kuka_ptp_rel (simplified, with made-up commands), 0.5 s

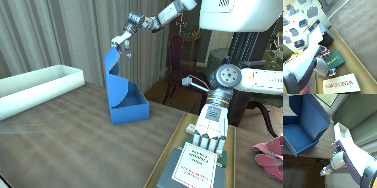R joints 34 53 -49 119 38 -62 34, 516 -187 905, 6 3 -100, 92 38 7, 69, tips 15 -11 124, 15 104 124, 6 44 74, -10 40 66, -21 39 59. L joints -20 33 -15 121 -12 -80 74, 366 325 749, 0 1 -100, -73 -68 0, 51, tips 16 -15 124, 21 -81 126, 4 -81 125, -12 -81 121, -28 -78 109. Torso joints 734. Camera 632 576 1099, -26 -84 -47, -96 29 2

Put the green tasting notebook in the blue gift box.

R: PTP_REL {A1 -0.03, A2 0.00, A3 -0.01, A4 -0.08, A5 0.01, A6 0.09, A7 -0.04}
R: GRIP(69.2)
L: PTP_REL {A1 1.42, A2 -0.47, A3 -3.55, A4 10.84, A5 -1.11, A6 -10.33, A7 -2.95}
L: GRIP(35.8)
